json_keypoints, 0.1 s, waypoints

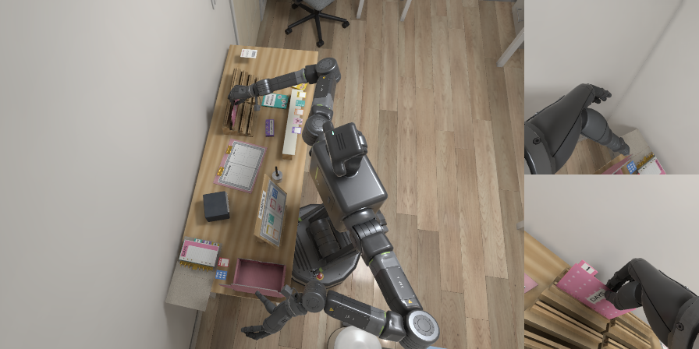R 239 -680 159, 25 -24 -94, 86 -39 33, 0, tips 15 41 123, 21 52 126, 4 53 124, -13 53 122, -28 50 109. L 462 322 466, 62 -53 -58, -64 -77 2, 96, tips 15 12 123, 21 -106 124, 4 -106 125, -13 -107 122, -28 -104 102. Base. Camera 385 420 1705, -8 -40 -91, -94 33 -6
{"right": {"points": [209.2, -651.0, 272.1, 230.6, -675.7, 156.2, 247.7, -683.6, 162.8], "thumb": [15.3, 41.0, 123.5], "index": [21.4, 51.6, 125.7], "middle": [4.2, 52.6, 124.3], "ring": [-12.8, 52.8, 122.1], "little": [-28.0, 50.1, 108.9]}, "left": {"points": [387.9, 386.0, 535.7, 424.8, 277.5, 467.7, 499.3, 366.4, 465.2], "thumb": [15.0, 12.0, 123.1], "index": [21.1, -105.6, 124.2], "middle": [4.0, -106.2, 125.3], "ring": [-12.6, -106.9, 121.5], "little": [-28.1, -104.4, 102.2]}, "base": [0.0, 0.0, 0.000]}

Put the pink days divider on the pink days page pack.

{"right": {"points": [209.1, -650.5, 301.4, 230.8, -674.8, 185.5, 247.9, -682.9, 192.1], "thumb": [20.2, 75.9, 102.9], "index": [19.3, 29.7, 114.5], "middle": [4.9, 43.8, 119.6], "ring": [-11.8, 45.7, 119.1], "little": [-27.7, 49.4, 108.8]}, "left": {"points": [387.4, 386.8, 535.5, 424.4, 278.3, 467.5, 498.8, 367.2, 465.1]}, "base": [0.0, -0.2, 0.000]}
